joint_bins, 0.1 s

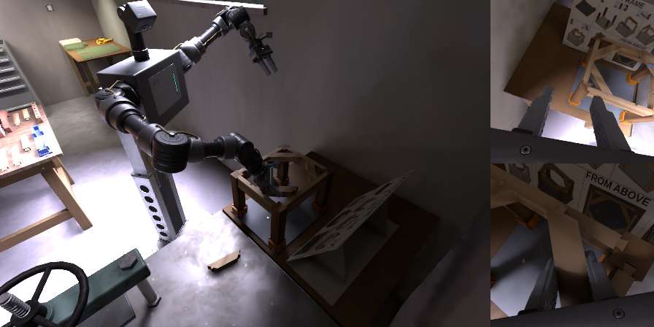R joints 87 33 -106 88 -44 -26 -53, 692 -216 1088, 58 12 -81, 20 -98 -1, 32. L joints 130 52 -104 121 -63 -1 -42, 560 256 1405, 62 -29 -73, -42 -91 0, 45. Torso joints 938. Base. Camera 782 -920 1801, -24 74 -63, 96 28 -4

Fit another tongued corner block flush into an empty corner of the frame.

127 127 127 127 129 127 127 0 128 128 128 128 128 128 128 105 128 128 128 128
